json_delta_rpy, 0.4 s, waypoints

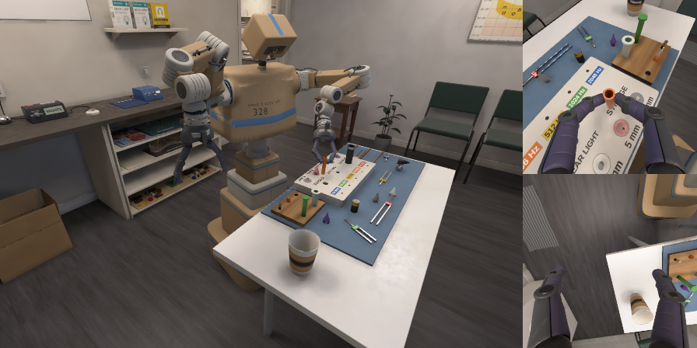R 417 -527 251, 0 0 -100, 0 100 0, 126, tips 0 -74 146, 0 74 147. L 436 19 132, 53 -46 -71, -66 -75 0, 9, tips 0 13 146, 0 -13 146. Base. Camera 1064 -828 634, -68 55 -49, 62 78 2

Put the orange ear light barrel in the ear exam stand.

{"right": {"position": {"x": 0.1, "y": 0.2, "z": 0.2}, "rotation": {"roll": -0.1, "pitch": -0.1, "yaw": 0.0}}, "left": {"position": {"x": 1.2, "y": 86.7, "z": -13.2}, "rotation": {"roll": 0.5, "pitch": -0.3, "yaw": 9.8}, "grip": 0.00, "thumb": {"thumb_x": 0.0, "thumb_y": -21.0, "thumb_z": -10.2}, "index": {"index_x": 0.0, "index_y": 29.6, "index_z": -17.1}}, "base": {"forward": 0.2, "left": -0.3, "turn_left": 0.0}}
